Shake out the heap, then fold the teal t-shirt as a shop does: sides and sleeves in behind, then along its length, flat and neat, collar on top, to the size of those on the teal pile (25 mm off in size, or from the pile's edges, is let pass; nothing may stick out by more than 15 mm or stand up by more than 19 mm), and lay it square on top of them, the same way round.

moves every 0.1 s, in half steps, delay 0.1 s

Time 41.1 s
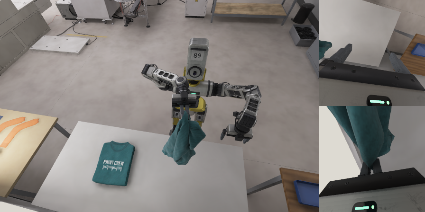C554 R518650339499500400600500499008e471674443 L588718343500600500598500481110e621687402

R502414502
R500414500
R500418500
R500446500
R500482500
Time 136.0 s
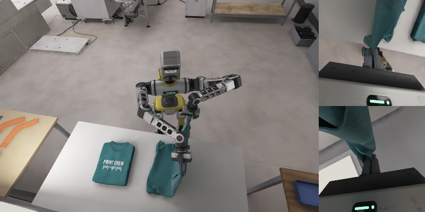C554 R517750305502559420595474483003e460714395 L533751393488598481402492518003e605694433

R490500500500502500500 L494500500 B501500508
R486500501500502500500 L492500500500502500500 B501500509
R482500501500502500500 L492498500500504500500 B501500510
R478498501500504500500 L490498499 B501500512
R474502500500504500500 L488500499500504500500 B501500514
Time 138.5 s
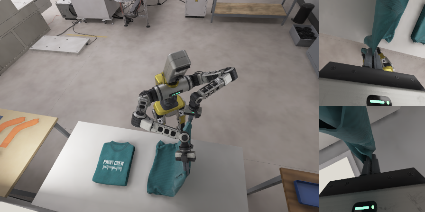C554 R523750305504559420595473486003e454705375 L536751394488597481402491515003e601690446

R444500500499508502500 L472500495500510500500 B502500522
R445500500500508500500 L473500497500508500500 B502500521
R445500499500510500500 L474500494500508500500 B502500520
R447500499502510501500 L474500494500508500500 B502500520
R452500498502508501500 L475500496500508500500 B502500519
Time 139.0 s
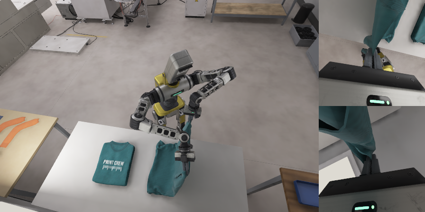C554 R522750305504559419595474485003e452705371 L536751394488598481402491515003e599690448

R454500498500506500500 L477498497500508500500 B502500517
R454500500500508500500 L478500495500508500500 B502500516
R457500499500508500500 L478500495498506499500 B502500515
R462500499500506500500 L481500496498506499500 B501500513
R463498499499506502500 L483498497500506500500 B501501512
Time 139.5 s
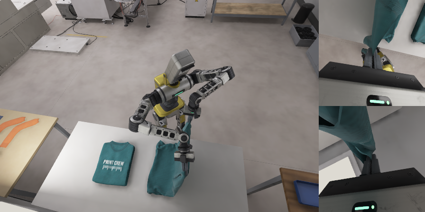C554 R521750305503560420595474484003e451706367 L535751394489597481402492516003e597691449

R465498500499506502500e479494508 L483500497500506500500 B501500510
R472500499500504500500 L486500496500504500500 B501500509
R475502499500504500500 L487500494500504500500 B501500507
R477502499500504500500 L489500498500504500500 B501500506
R482498498 L491500499 B500500504
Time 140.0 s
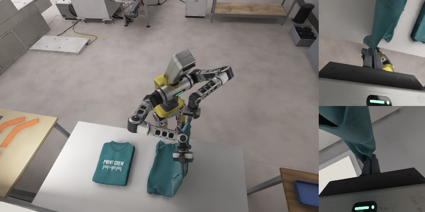C554 R519750305502559420595474483003e449706366 L534751393488598481402492518003e596691450

R487498499500502500500 L494500498500502500500
R488500500 L494498498500502500500 B500500501
R491500499500502500500 L496498499
R496500499 L498500499
R496500499 L498500499
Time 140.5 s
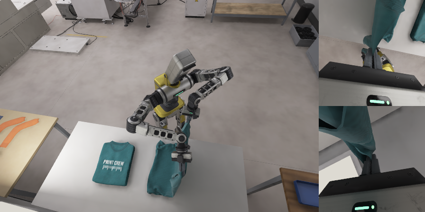C554 R517750305501560420595474482003e447707366 L533751393488597481402491518003e595691449

R497498501
L500500500500502500500
hold
hold
hold
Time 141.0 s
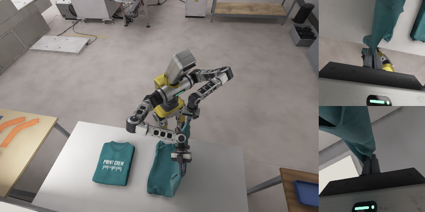C554 R517750305501560420595474482003e446707366 L533751393488597481402491519003e595691449

hold
hold
R517516497 L517514497498500499500
R535532494501500498500 L533530493497500498500
R543538492 L543538492495500497500
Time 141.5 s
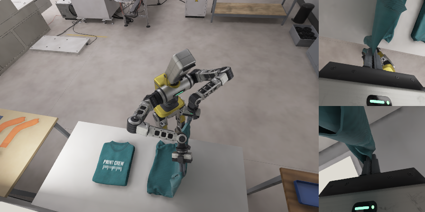C554 R519752304501560420595474482003e448707366 L535753393488597481402492519003e596692449

R542536491499498497500 L543538492496500495500
R539536492 L540536493496500495500
R539536492499500497500 L539536492495500497500
R540536493499500497500 L540536493495500497500
R540536493 L540536493496500495500
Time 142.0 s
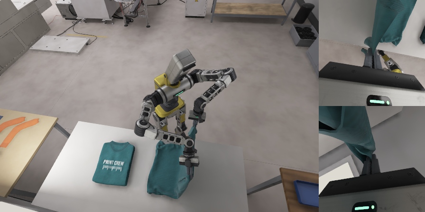C554 R530762302503560420594472482003e459710362 L546763390491597477402496520003e602696451

R540536493 L540536493496500495500
R540536493499498497500 L539536492495498497500
R540536493 L540536493495498497500
R540536493499500497500 L540536493495500497500
R540536493 L542536491496500495500
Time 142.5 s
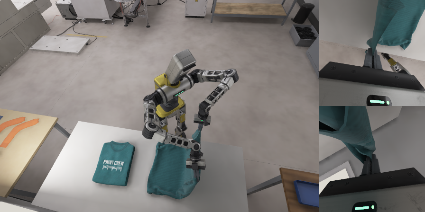C554 R542773300504560420594470482003e473717360 L558774388495596472402501519003e609702454

R539536492501500498500 L540536493496500495500
R539536492501498496500 L540536493
R540536493 L539534492495500497500e514514507
R540536493 L542536491495500497500e512512508
R540536493501500498500 L540536493495500497500
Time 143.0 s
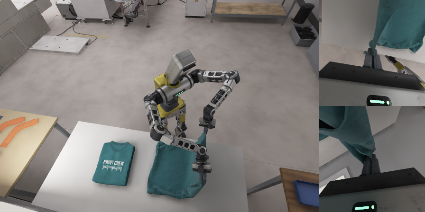C554 R552782298506560420593468483003e482723360 L568783386498595469402504519003e613706455

R540536493 L540536493495500497500
R540536493499500497500 L540534493496500495500
R539536492 L542536491496498495500
R536534492499498497500 L537532491495498497500
R524520496 L522520495
